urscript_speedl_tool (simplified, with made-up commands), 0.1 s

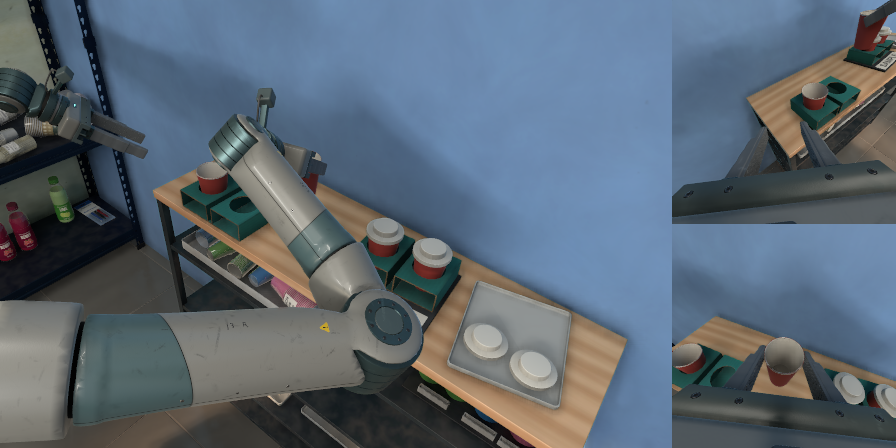R -34 518 828, 33 57 75, 92 -1 -40, 66. L -417 595 997, 75 59 29, 36 0 -93, 60. Base. Camera 724, 4 63 78, 100 -6 0

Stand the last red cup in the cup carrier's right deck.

right: speedl(in_tool([-0.046, -0.228, 0.074, 0.22, 0.02, -0.20]), a=5)
right: rq_move(126)
left: speedl(in_tool([0.000, 0.000, 0.000, 0.00, 0.00, 0.00]), a=5)
left: rq_move(135)
set_base([0.000, 0.000, 0.00])
